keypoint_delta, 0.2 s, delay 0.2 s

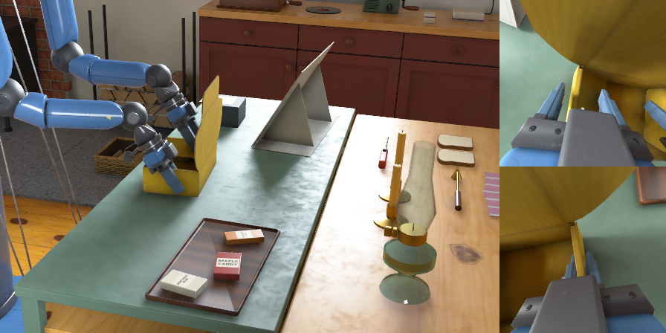R -167 794 1680, 53 84 -10, -16 -1 -99, 14. L -129 751 1889, 53 83 -19, -17 -11 -98, 66. Base. Camera 819, 1 40 92, 100 -3 0

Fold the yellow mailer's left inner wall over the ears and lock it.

R499510501501499493502498502 L501532496506513538503489519 B500500500
